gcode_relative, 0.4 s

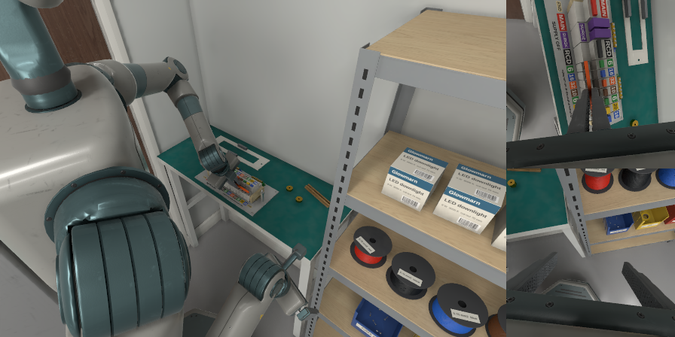R 372 -161 133, 46 12 -88, 3 -99 -12, 128. L 435 344 77, 38 28 -88, 84 29 46, 6. Base. Camera 122 -442 883, 34 67 -66, 87 -49 -5

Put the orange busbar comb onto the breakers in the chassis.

T2 G91 G1 X0.6 Y-1.2 Z-6.2 A-0.1 B-0.4 C0.5 S0.0
